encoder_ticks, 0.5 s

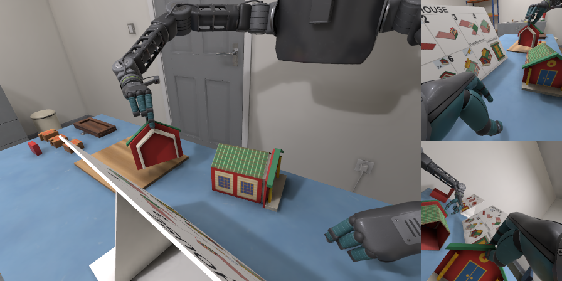R joints 100 52 -127 73 15 42 74, 661 -254 166, 27 49 -83, 42 72 56, 0, tips 16 40 123, 16 57 124, 7 45 63, -10 43 56. L joints 57 30 -46 48 96 -74 -35, 649 221 59, -33 -33 -88, -71 71 0, 27, tips 15 -17 124, 15 -76 125, 6 -43 74, -10 -41 66. Torso joints 339. Base. Camera 979 186 397, -69 -53 -48, -59 81 -5
3184,2637,605,2874,2219,2527,2886,0,16,40,123,16,57,124,7,45,63,-10,43,56,2699,2387,1523,2593,3140,1202,1654,27,15,-17,124,15,-76,125,6,-43,74,-10,-41,66,339,0,0,2048

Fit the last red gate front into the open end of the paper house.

3124,2544,644,2735,2153,2788,2864,1,19,57,116,19,39,117,7,45,63,-10,43,56,2699,2387,1523,2592,3140,1202,1653,27,15,-18,124,16,-76,125,6,-43,74,-10,-41,66,340,0,0,2048
